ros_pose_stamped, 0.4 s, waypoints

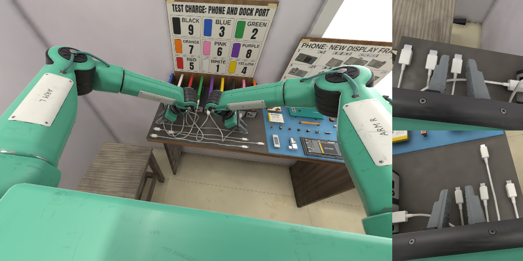R 602 -152 40, 0 -71 -71, -100 0 0, 22. L 604 254 41, 1 70 -72, 100 -1 0, 25. Base. Camera 129 11 631, 58 8 -81, 14 -99 0
right_pose: {position: {x: 0.6018, y: -0.1518, z: 0.0399}, orientation: {x: 0.653, y: -0.654, z: 0.269, w: 0.271}}
right_gripper: {position: 0.0216}
left_pose: {position: {x: 0.6035, y: 0.2542, z: 0.0407}, orientation: {x: -0.658, y: -0.651, z: -0.269, w: 0.264}}
left_gripper: {position: 0.0246}
base: {forward: 0.0000, left: 0.0000, turn_left: 0.000}

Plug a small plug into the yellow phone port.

right_pose: {position: {x: 0.6020, y: -0.1574, z: 0.0158}, orientation: {x: 0.652, y: -0.655, z: 0.271, w: 0.269}}
left_pose: {position: {x: 0.6087, y: 0.2616, z: 0.0153}, orientation: {x: -0.661, y: -0.648, z: -0.270, w: 0.263}}
base: {forward: 0.0002, left: 0.0000, turn_left: 0.000}
